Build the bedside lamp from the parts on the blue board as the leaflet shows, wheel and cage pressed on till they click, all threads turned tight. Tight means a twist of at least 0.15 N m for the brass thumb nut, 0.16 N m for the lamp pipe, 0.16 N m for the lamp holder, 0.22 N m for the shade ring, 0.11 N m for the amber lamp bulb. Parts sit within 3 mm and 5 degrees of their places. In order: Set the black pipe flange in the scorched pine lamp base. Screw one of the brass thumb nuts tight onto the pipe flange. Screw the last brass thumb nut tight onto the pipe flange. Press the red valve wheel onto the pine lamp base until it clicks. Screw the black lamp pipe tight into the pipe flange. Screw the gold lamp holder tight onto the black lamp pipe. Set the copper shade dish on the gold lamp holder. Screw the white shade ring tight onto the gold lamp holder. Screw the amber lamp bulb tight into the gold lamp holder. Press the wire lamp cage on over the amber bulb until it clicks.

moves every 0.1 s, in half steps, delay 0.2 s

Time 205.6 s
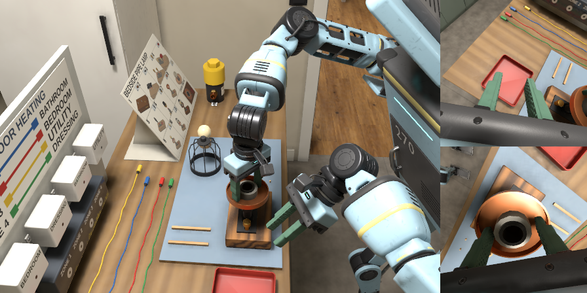C540 R511694434499600500424499434064e543617501 L522676384432571481473499596035e586649324

R501478502500498500500
R498460504500494500500e508478506
R493452522500482500500e507478520
R484458546500466500500e504484544
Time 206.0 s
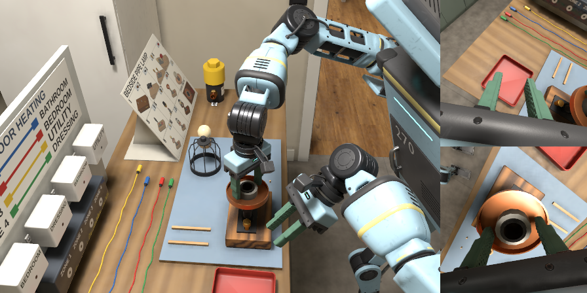C540 R511691434499600499425499434064e544617501 L522676384432571481473499596035e586649324

R474476577500450500500e496498566
R464486599500440500500e498506586
R463502611500436500500e497518592
R460508610500434500500e500522587
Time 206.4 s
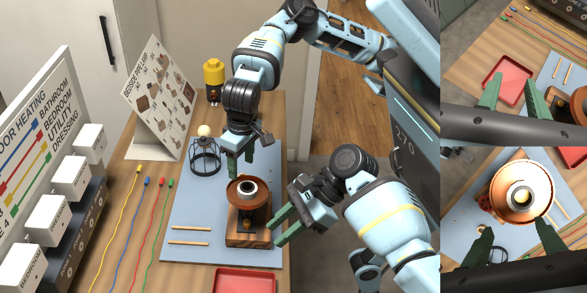C540 R506683449499600499453499412064e544614515 L522676384432571481473499596035e586649324

R462518609502434499500e504528581
R462520609502436499500e508528574
R463524611500436500500e509534572
R462524609500434500500e512534566
